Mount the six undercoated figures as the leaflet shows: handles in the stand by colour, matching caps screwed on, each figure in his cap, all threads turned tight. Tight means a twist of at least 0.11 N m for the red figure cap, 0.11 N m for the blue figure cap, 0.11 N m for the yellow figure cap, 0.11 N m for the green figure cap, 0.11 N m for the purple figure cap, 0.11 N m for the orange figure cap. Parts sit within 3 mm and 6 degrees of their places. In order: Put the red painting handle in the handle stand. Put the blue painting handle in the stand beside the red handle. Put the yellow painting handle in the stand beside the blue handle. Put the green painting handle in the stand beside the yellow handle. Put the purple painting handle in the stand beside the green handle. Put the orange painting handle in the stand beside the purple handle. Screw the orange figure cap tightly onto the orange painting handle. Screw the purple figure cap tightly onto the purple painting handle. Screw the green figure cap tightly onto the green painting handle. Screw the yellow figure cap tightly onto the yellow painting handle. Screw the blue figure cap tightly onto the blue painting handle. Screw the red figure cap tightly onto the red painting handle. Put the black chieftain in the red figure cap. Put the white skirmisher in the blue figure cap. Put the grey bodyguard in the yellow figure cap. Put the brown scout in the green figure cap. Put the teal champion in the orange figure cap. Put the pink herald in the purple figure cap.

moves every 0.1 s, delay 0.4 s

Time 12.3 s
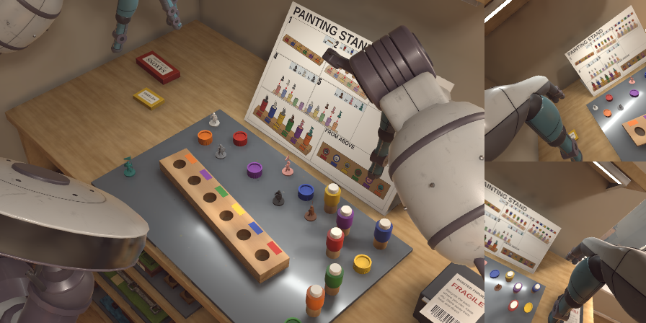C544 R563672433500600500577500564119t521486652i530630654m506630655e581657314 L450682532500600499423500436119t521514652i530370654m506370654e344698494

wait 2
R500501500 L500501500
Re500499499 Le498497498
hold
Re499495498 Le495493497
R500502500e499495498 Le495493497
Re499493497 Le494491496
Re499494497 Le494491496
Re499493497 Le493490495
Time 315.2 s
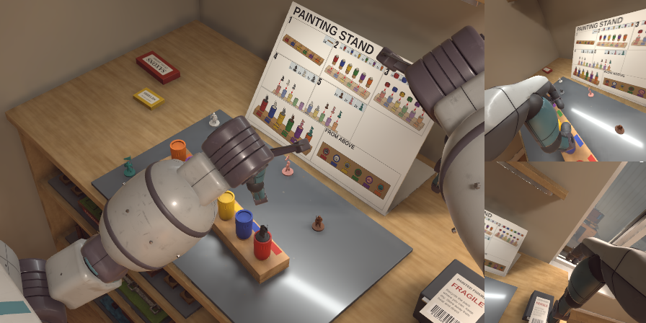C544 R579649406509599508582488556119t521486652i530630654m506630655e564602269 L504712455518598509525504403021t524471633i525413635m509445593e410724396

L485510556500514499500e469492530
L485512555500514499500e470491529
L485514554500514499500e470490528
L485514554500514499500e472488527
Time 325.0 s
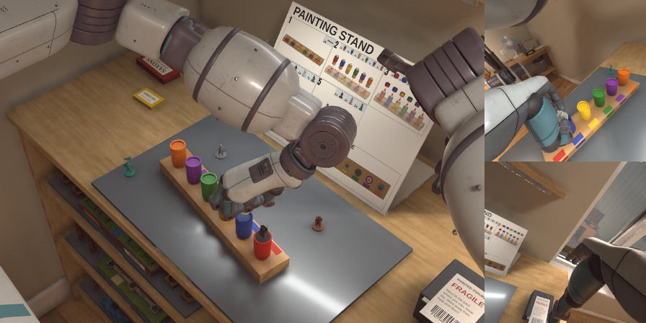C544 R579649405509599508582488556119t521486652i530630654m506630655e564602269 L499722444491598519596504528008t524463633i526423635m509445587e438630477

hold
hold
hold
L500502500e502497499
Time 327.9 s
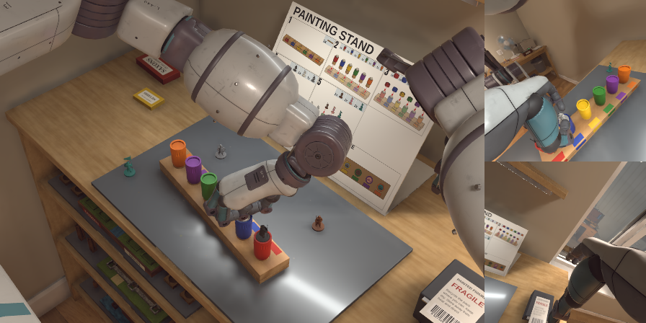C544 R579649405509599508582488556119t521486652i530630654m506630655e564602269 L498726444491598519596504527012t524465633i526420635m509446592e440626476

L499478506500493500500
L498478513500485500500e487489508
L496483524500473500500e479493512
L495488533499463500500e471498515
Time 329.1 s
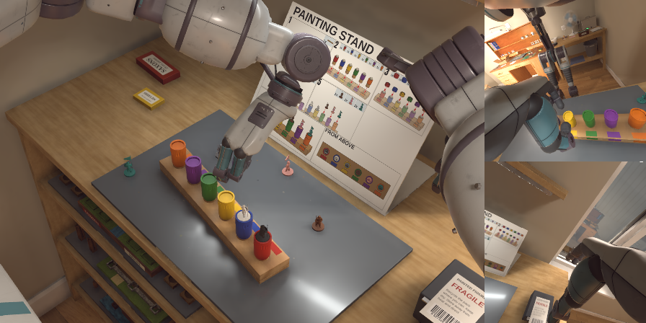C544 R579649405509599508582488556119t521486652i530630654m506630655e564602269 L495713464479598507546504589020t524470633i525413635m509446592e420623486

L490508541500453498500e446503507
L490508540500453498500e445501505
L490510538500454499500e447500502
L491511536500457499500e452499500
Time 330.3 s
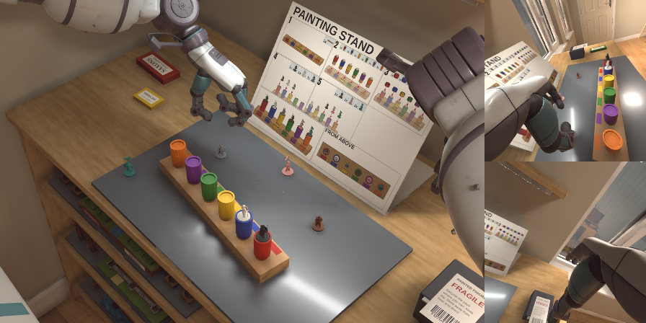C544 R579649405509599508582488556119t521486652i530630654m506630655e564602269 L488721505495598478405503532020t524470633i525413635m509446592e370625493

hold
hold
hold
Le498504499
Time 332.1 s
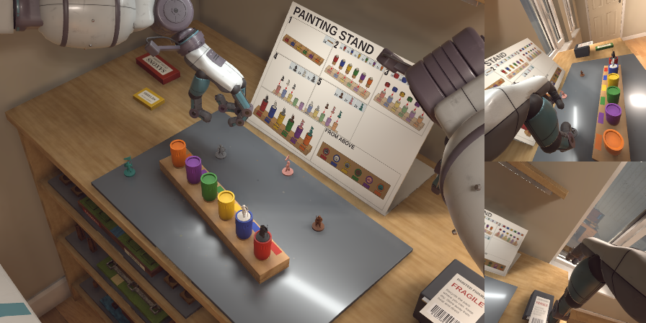C544 R579649405509599508582488556119t521486652i530630654m506630655e564602269 L488722506497598479404503528020t524470633i525413635m509446592e364643488

Le502525490
Le503525490
Le504525489
Le505526488
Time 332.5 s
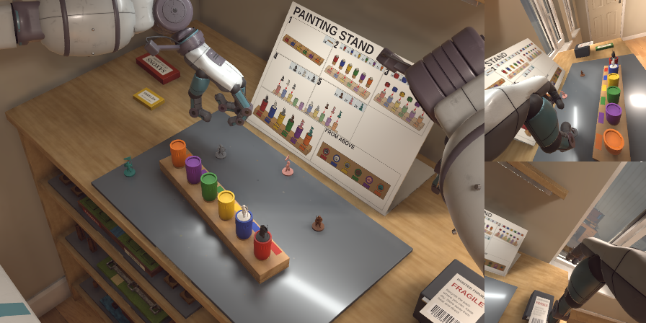C544 R579649405509599509582488556119t521486652i530630654m506630655e564602269 L488722506498598479404504528020t524470633i525413635m509446592e363652485

L500500500e505523489
Le504515493
hold
hold
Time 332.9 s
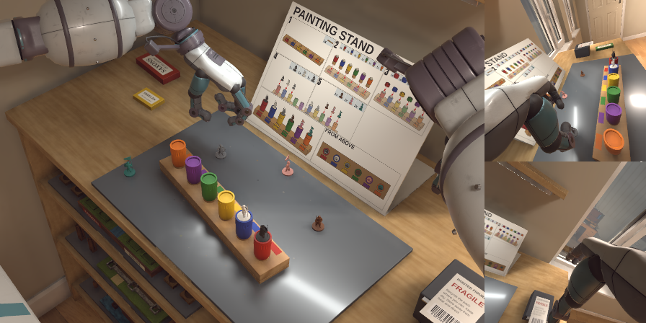C544 R579649405509599508582488556119t521486652i530630654m506630655e564602269 L488722506498598479404504528020t524470633i525413635m509446592e364663481

hold
hold
L500500500
L500502500
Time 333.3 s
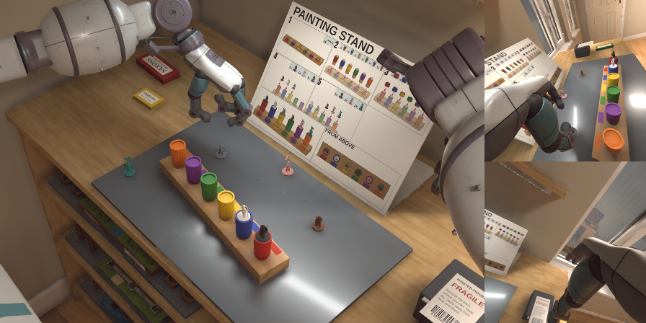C544 R579649405509599508582488556119t521486652i530630654m506630655e564602269 L488722506498598479404504528020t524470633i525413635m509446592e365669478

L500506500
L500513500
L500520500
L500524499
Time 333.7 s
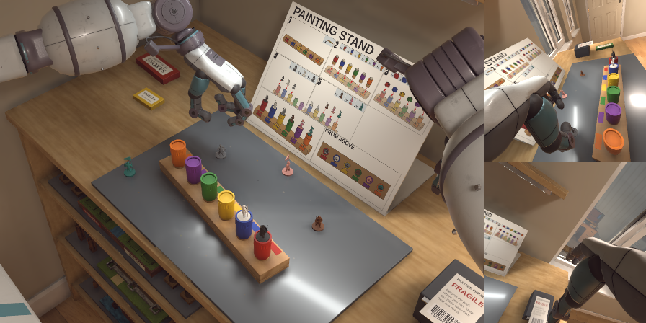C544 R579649405509599508582488556119t521486652i530630654m506630655e564602269 L488722506497598479404504528020t524470633i525413635m509446592e365669478

L500523500
L500516500
L500510500
L500506500
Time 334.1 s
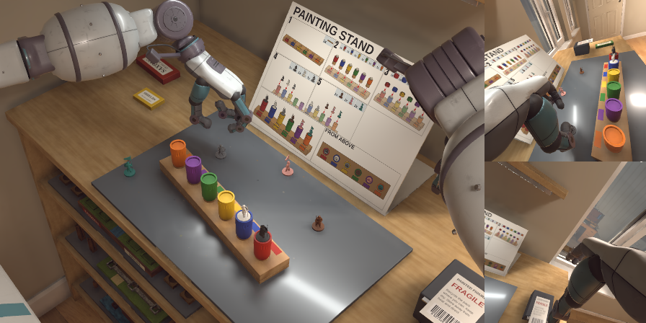C544 R579649405509599508582488556119t521486652i530630654m506630655e564602269 L488728506497598479404504528020t524470633i525413635m509446592e366671477

hold
hold
hold
hold
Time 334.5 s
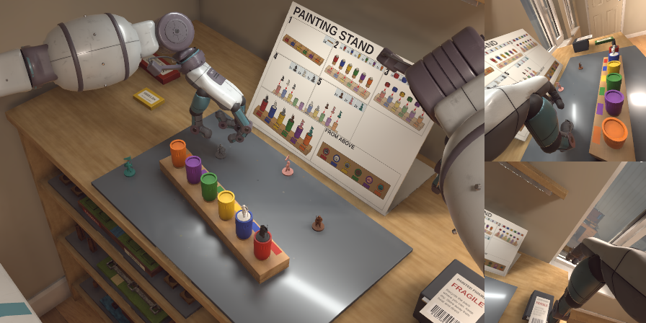C544 R579649405509599508582488556119t521486652i530630654m506630655e564602269 L488734506497598479404504528020t524470633i525413635m509446592e367673475

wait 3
L500505499
L500510499
L500516499
L500519500
L500520500
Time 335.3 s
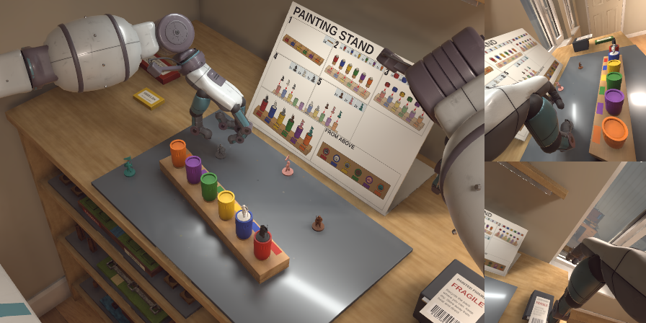C544 R579649405509599508582488556119t521486652i530630654m506630655e564602269 L488735506497598479404504528020t524470633i525413635m509446592e367674475

L500517500
L501513500
L500510501
L500508500
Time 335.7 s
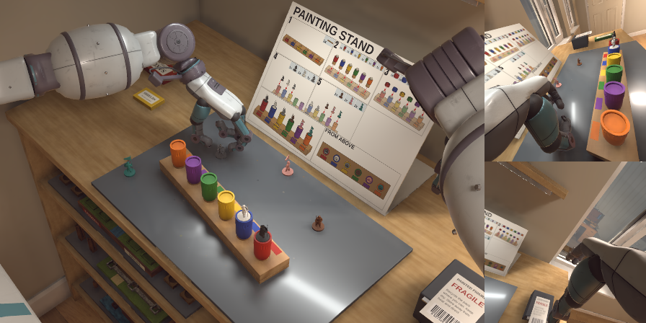C544 R579649405509599508582488556119t521486652i530630654m506630655e564602269 L488742506497598479404504528020t524470633i525413635m509446592e368676474

L500505500
L500503500
hold
hold
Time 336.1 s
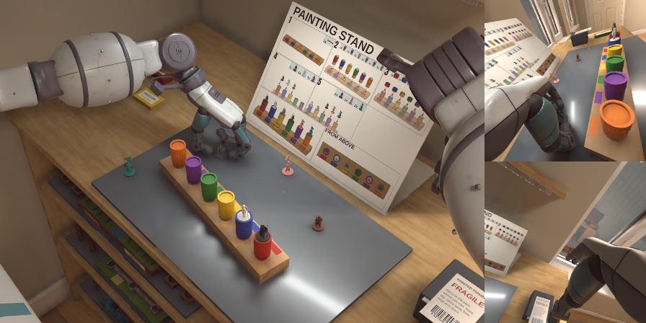C544 R579649405509599508582488556119t521486652i530630654m506630655e564602269 L488746506497598479404504528020t524470633i525413635m509446592e370678473

L500501500t500499501i500502500
L500500500t500495501i501505500
Lt500492500i501508500
Lt500489500i501505500
Li501505500
Lt500502500i500501500
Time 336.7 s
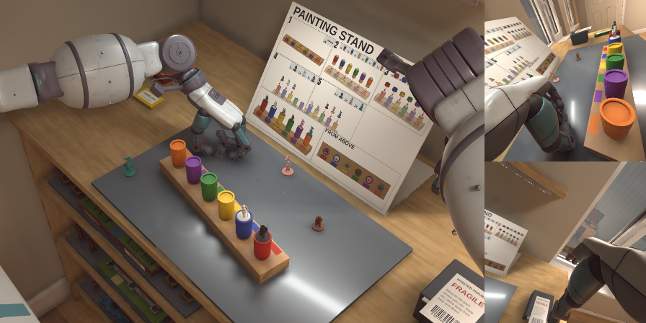C544 R579649405509599508582488556119t521486652i530630654m506630655e564602269 L488747506497598479404503528020t524470633i525414635m509446592e370678472

Lt500506499i500502499m500500498
Lm500500497
L500500500t500501500i500503500m500500496
Li500502500m500500497
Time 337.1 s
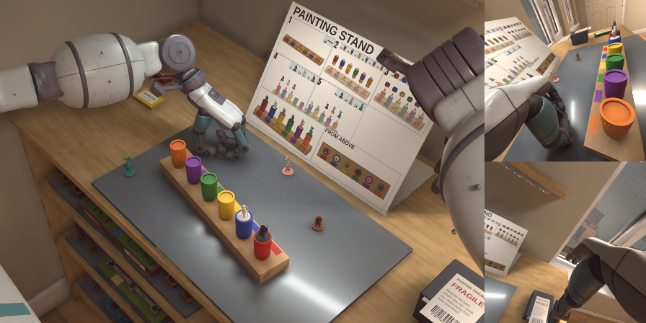C544 R579649405509599508582488556119t521486652i530630654m506630655e564602269 L488747506497598479404504528007t525460633i526421635m509446592e370678473

Lm500500498
Lt500499500i500502500
Lm500500499
Lt500497500i500500501m500500505
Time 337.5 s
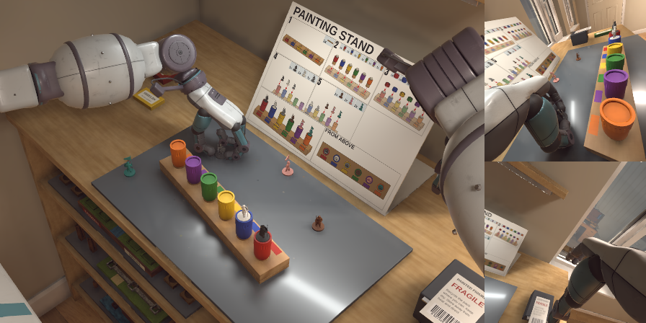C544 R579649405509599508582488556119t521486652i530630654m506630655e564602269 L488747506497598479404504528011t524465633i526423635m509446589e370679472

Lt500498500i500501500m500500505
Li500501499m500500501
Lt500498500i501503499m500500497
hold
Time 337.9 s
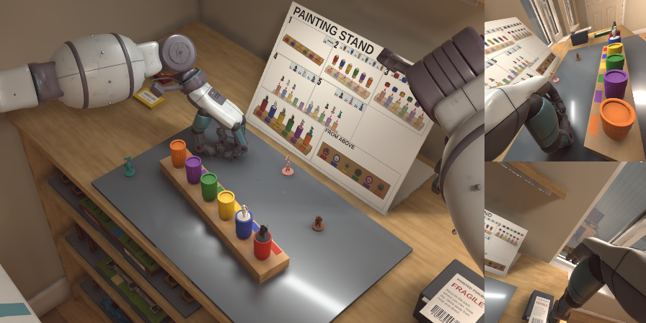C544 R579649405509599508582488556119t521486652i530630654m506630655e564602269 L488747506498598479404504528008t524464633i527425635m509446587e370678472

Lt500498499m500500498
Lm500500498
hold
L500500500
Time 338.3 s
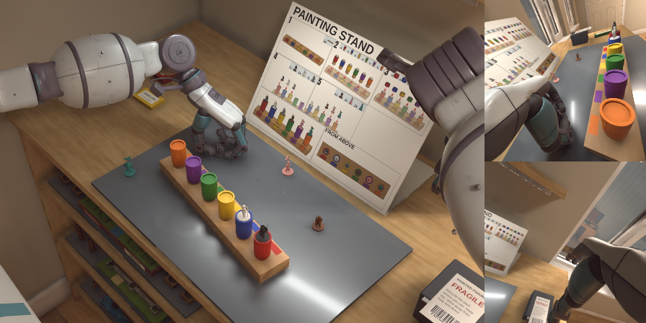C544 R579649405509599508582488556119t521486652i530630654m506630655e564602269 L488747506497598479404504528008t524463633i527425635m509446590e370678472

L500499500
L500497500
L500496500
L500493500
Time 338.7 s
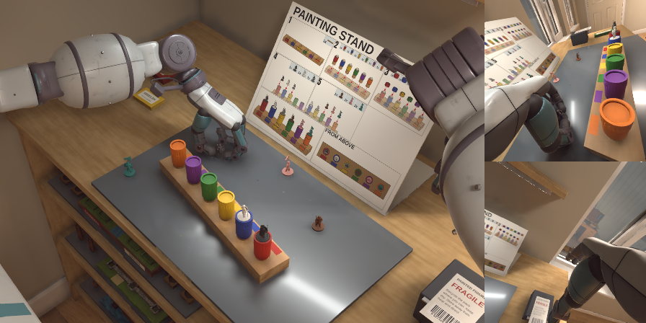C544 R579649405509599508582488556119t521486652i530630654m506630655e564602269 L488747506497598479404504528008t524463633i527425636m509446587e370678473

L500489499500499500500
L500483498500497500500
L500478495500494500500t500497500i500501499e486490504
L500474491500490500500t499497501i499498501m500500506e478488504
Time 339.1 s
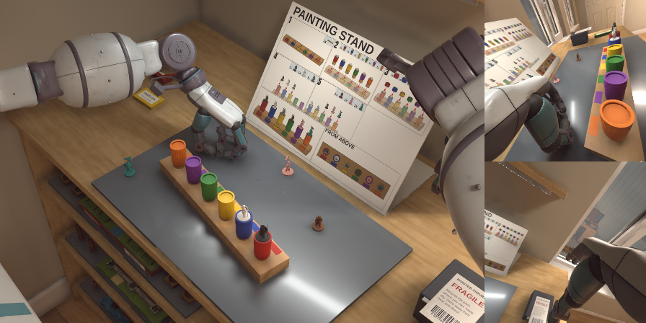C544 R579649405509599508582488556119t521486652i530630654m506630655e564602269 L488746506497598479404504528008t524463633i527425636m509446587e370678473

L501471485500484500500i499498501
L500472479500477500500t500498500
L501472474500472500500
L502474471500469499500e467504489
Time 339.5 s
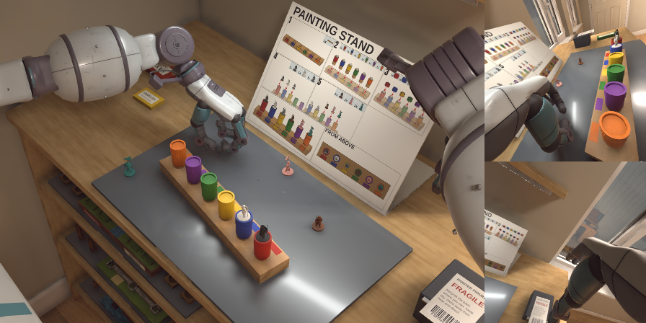C544 R579649405509599508582488556119t521486652i530630654m506630655e564602269 L488740505498598479403503524004t525461633i527427635m509446587e366676474

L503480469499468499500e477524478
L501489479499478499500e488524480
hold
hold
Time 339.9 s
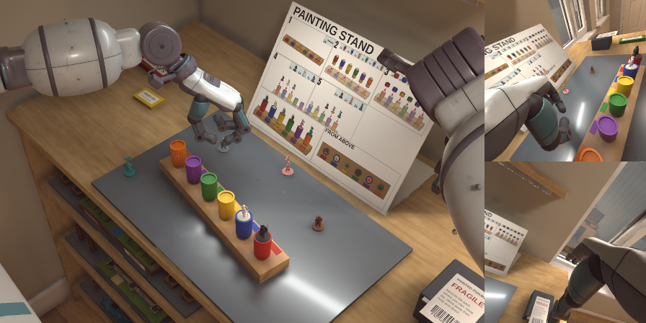C544 R579649405509599508582488556119t521486652i530630654m506630655e564602269 L488728498503598480400502495003t524459633i527425636m509446593e353670475

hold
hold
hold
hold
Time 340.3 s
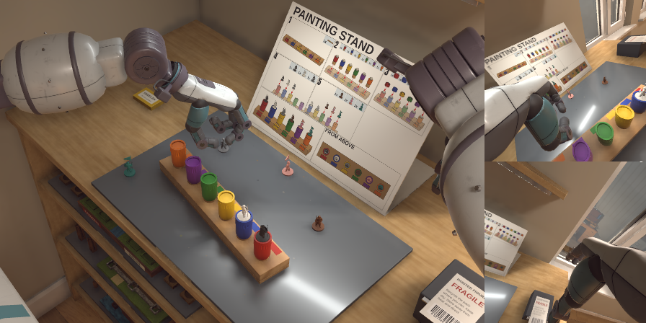C544 R579649405509599509582488556119t521486652i530630654m506630655e564602269 L489722489510598481406503465002t524458633i527425636m509446593e347677468

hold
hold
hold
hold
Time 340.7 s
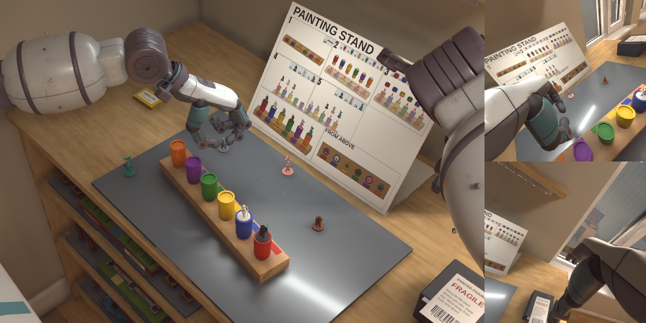C544 R579649405509599508582488556119t521486652i530630654m506630655e564602269 L489723489510598481406503465002t524458633i527425636m509446593e347677468

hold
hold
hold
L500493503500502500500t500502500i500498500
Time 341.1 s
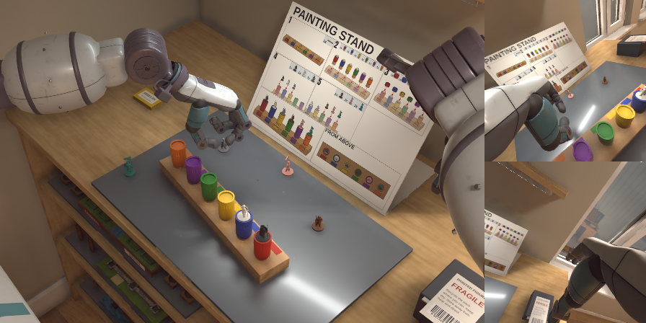C544 R579649405509599508582488556119t521486652i530630654m506630655e564602269 L489723489510598481406503465002t524458633i527425636m509446593e347677468

L500487507500506500500t500505500i499494499
L500484518500514500500t500509501i499491500
L501487528500523500500t500510501i499490500
L501492537500530500500t500507500i499494500
L502498540499532500500
L502504535499528500500
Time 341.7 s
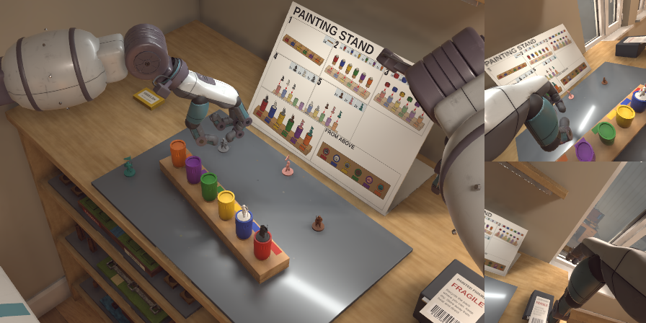C544 R579649405509599508582488556119t521486652i530630654m506630655e564602269 L489720490510598481405503469006t524460633i526423635m509446593e347676469

L502506526500522500500
L501506516500514500500
L500505509500507501500
hold
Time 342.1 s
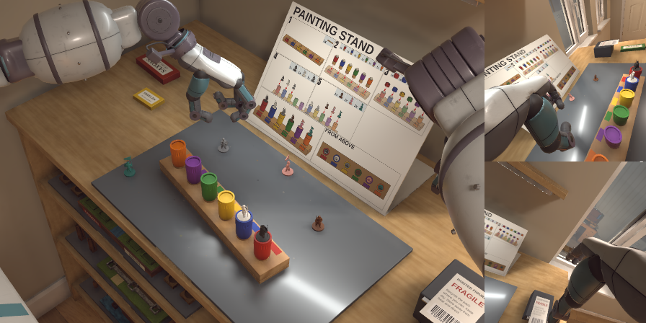C544 R579649405509599508582488556119t521486652i530630654m506630655e564602269 L489717504502598479400503505020t524470633i525414635m509446593e359672475

hold
hold
hold
hold
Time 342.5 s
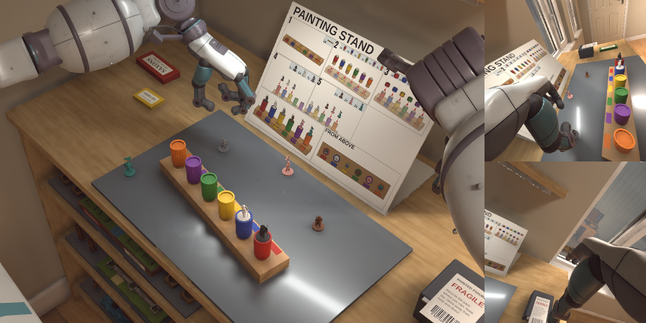C544 R579649405509599508582488556119t521486652i530630654m506630655e564602269 L490719512498598478404504527020t524470633i525414635m509446593e371672477

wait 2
L500505500
L500511500
L500521499
L500527499500501500500
